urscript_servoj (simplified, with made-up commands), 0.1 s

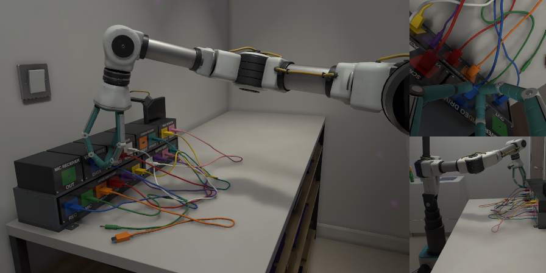R joints 100 26 -77 69 -102 92 119, 726 -75 127, 24 3 -97, -21 98 -2, 8, tips 0 -16 198, 7 4 197, -2 6 197. Torso joints 247. Base. Camera 199 548 393, 37 -89 -25, -93 -38 -1
servoj([1.7513, 0.4483, -1.3458, 1.1981, -1.7722, 1.6124, 2.0832])
rq_move(244)
set_thumb([0.000, -0.016, 0.198])
set_index([0.007, 0.004, 0.197])
set_middle([-0.002, 0.006, 0.197])
set_torso([0.247])
set_base([0.000, 0.000, 0.0000])

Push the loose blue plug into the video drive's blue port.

servoj([1.7530, 0.4296, -1.3473, 1.1572, -1.7771, 1.6090, 2.0788])
rq_move(233)
set_thumb([0.000, 0.003, 0.192])
set_index([-0.018, -0.009, 0.185])
set_middle([0.014, -0.011, 0.188])
